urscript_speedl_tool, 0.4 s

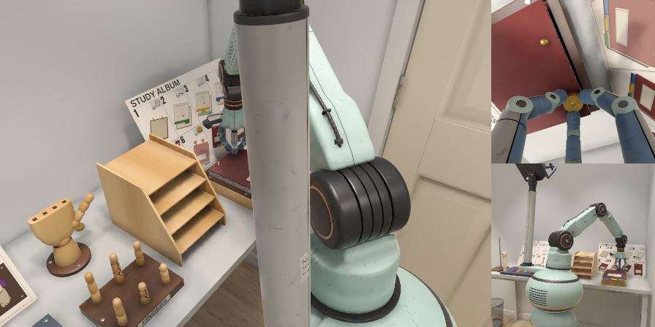R -27 651 979, 0 100 0, -4 0 100, 20, tips 0 -17 147, 15 8 146, -17 10 146. Base. Camera 1482, 1 59 81, 100 -1 0

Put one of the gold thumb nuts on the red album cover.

speedl(in_tool([-0.001, 0.004, 0.000, 0.00, 0.00, 2.14]), a=5)
rq_move(245)
set_thumb([0.000, 0.000, 0.000])
set_index([0.000, 0.000, 0.000])
set_middle([0.000, 0.000, 0.000])
set_base([0.000, 0.000, 0.000])
